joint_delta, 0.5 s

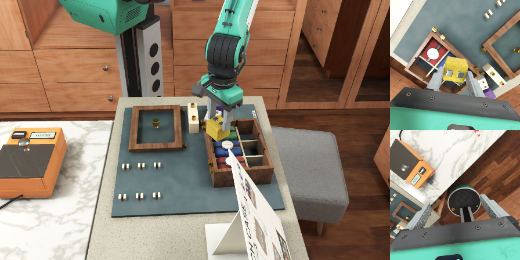R joints 114 8 -91 77 -67 97 -109, 575 60 347, 0 0 -100, 0 -100 0, 110. L joints 15 121 -43 100 119 -62 -32, 359 691 161, 0 0 -100, -34 -94 0, 49. Torso joints 661. Base. Camera 1043 1043 796, -64 -40 -66, -54 84 1

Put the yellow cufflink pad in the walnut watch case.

L613480364424486483103490 B500500500
